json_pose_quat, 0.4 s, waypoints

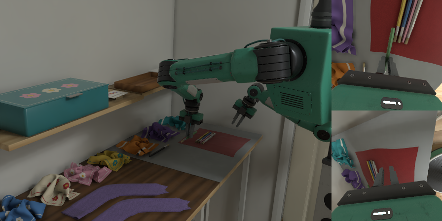R 546 -230 89, 39 13 -91, -86 -30 -42, 17. L 629 29 57, 4 2 -100, -94 -34 -5, 10. Base. Camera -526 1200 689, 72 -63 -30, -65 -76 3
{"right": {"position": [0.546, -0.230, 0.089], "rotation": [0.173, -0.797, 0.564, -0.125], "gripper": 0.017}, "left": {"position": [0.629, 0.029, 0.057], "rotation": [0.022, -0.817, 0.576, -0.011], "gripper": 0.010}, "base": [0.000, 0.000, 0.000]}

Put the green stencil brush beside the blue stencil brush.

{"right": {"rotation": [0.174, -0.797, 0.564, -0.125]}, "left": {"position": [0.633, -0.062, 0.055], "rotation": [0.022, -0.817, 0.576, -0.013], "gripper": 0.000}}
